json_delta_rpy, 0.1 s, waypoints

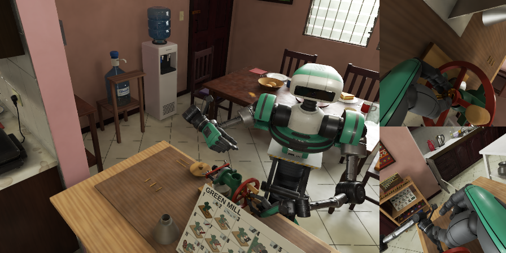R 502 -242 413, -30 83 -46, 93 37 6, 12, tips 15 28 124, 16 66 125, 6 43 74, -10 40 66, -22 39 59. L 476 -140 140, -48 -88 1, -39 23 89, 10, tips 15 -33 124, 24 -57 125, 6 -59 125, -10 -43 56, -22 -42 51. Base. Camera 1381 -63 1026, -78 -34 -52, -41 91 4

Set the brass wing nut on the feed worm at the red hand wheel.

{"right": {"position": {"x": -0.2, "y": -0.5, "z": 0.6}, "rotation": {"roll": -0.1, "pitch": 0.0, "yaw": 0.2}, "thumb": {"thumb_x": 0.1, "thumb_y": -0.1, "thumb_z": 0.0}, "index": {"index_x": -0.7, "index_y": 0.1, "index_z": -0.2}, "middle": {"middle_x": -0.1, "middle_y": 0.2, "middle_z": 0.1}, "ring": {"ring_x": 0.0, "ring_y": 0.0, "ring_z": 0.1}, "little": {"little_x": 0.2, "little_y": 0.0, "little_z": 0.0}}, "left": {"position": {"x": -1.6, "y": -2.7, "z": -0.4}, "grip": 0.00, "thumb": {"thumb_x": 0.9, "thumb_y": -11.8, "thumb_z": -3.8}, "index": {"index_x": -1.0, "index_y": 6.0, "index_z": -2.1}, "middle": {"middle_x": -0.5, "middle_y": 4.8, "middle_z": -1.6}, "ring": {"ring_x": -0.2, "ring_y": 0.6, "ring_z": 0.4}, "little": {"little_x": 0.4, "little_y": 0.2, "little_z": 0.3}}, "base": {"forward": 0.0, "left": 0.6, "turn_left": 0.0}}
